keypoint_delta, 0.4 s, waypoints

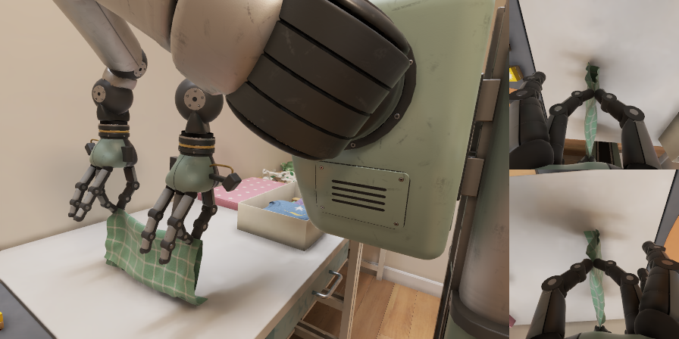R -101 216 471, -5 100 1, -55 -2 -84, 0, tips 0 -11 144, 23 77 145, 0 6 146, -23 77 145. L -294 212 597, 0 100 -3, 55 3 84, 0, tips 0 9 145, 23 -78 145, 0 -7 147, -23 -89 140. Base. Camera 352, 1 19 98, 100 -5 0

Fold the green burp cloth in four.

R521512531499501499495499491t500513494i500501500m500479488r500500500 L521512532498502497493500490t500484492i500500500m500523488r500500500 B500500500
